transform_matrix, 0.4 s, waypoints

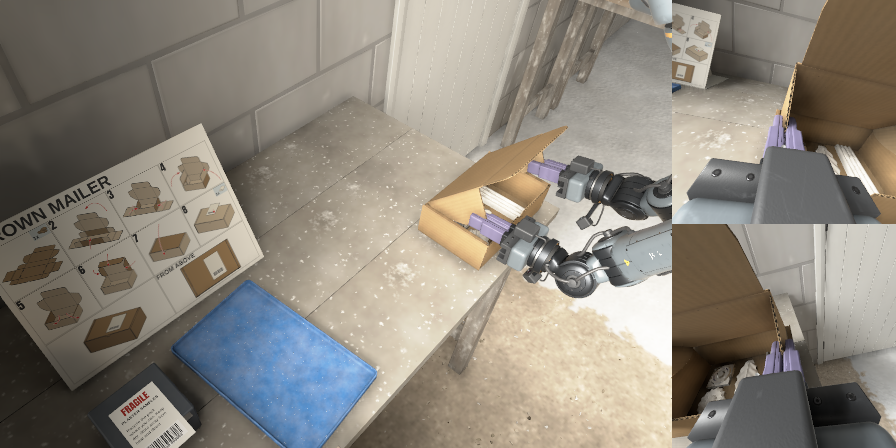R 168 -72 898, 97 -3 -22, -4 -100 -3, 6. L 170 153 896, 100 2 -5, 2 -100 2, 6. Base. Camera -89 857 1630, 45 -50 -74, -72 -69 3
right matrix: 0.221 -0.038 0.975 0.168 -0.038 -0.999 -0.030 -0.072 0.975 -0.030 -0.222 0.898; gripper: 0.006
left matrix: 0.052 0.019 0.998 0.170 0.024 -1.000 0.018 0.153 0.998 0.023 -0.053 0.896; gripper: 0.006
base: 0.000 0.000 0.000

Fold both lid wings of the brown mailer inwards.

right matrix: 0.223 -0.038 0.974 0.167 -0.036 -0.999 -0.030 -0.072 0.974 -0.029 -0.224 0.898; gripper: 0.020
left matrix: 0.056 0.020 0.998 0.170 0.024 -1.000 0.019 0.152 0.998 0.023 -0.056 0.896; gripper: 0.000
